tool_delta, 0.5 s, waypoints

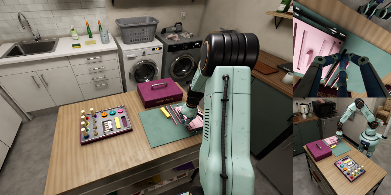R 238 664 525, -1 100 0, -97 -1 -26, 3, tips 0 -11 146, 8 6 145, -6 5 145. Base. Head -34 41. Camera 724, 0 66 75, 100 0 0

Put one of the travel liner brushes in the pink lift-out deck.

R484443517501500495497t500505498i497497498m504496497 B500500500
